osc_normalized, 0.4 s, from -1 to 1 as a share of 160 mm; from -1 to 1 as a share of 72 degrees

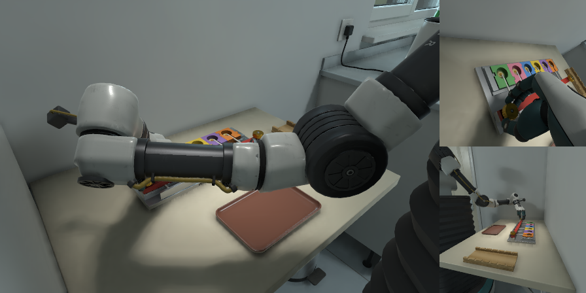R 504 -344 58, 1 0 -100, -23 -97 0, 24, tips 14 25 124, 24 64 125, 6 65 125, -10 42 59, -22 41 53. Base. Camera 373 119 425, -4 -85 -53, -100 3 2

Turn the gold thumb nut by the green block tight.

[-0.003, 0.001, 0.003, -0.003, 0.001, -0.343, 0.81, 0.000, 0.000, 0.000, 0.000, 0.000, 0.000, 0.000, 0.000, 0.000, 0.000, 0.000, 0.000, 0.000, 0.000, 0.000, 0.000, 0.000, 0.000]
